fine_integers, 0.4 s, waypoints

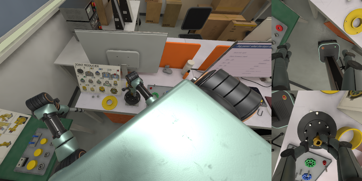R 436 -255 140, 3 0 -100, 97 -22 3, 16, tips 0 -17 145, 12 16 146, -12 16 146. L 501 200 243, 0 0 -100, -16 -99 0, 126, tips 0 75 145, 12 -74 147, -12 -74 147. Base. Camera 106 -40 886, 39 -30 -87, -60 -80 0
43564,-25455,14029,24423,19475,399,1577,0,-1674,14503,1152,1577,14624,-1152,1649,14640,50130,19960,24289,31303,-2501,-43,12610,0,7514,14544,1151,-7409,14653,-1152,-7408,14653,0,0,0

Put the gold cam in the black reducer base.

43580,-25458,13075,24457,19432,428,93,0,-611,14105,1152,864,14395,-1151,757,14340,50131,19997,24284,31264,-2543,193,12610,0,7516,14543,1151,-7410,14652,-1152,-7410,14652,22,-25,6
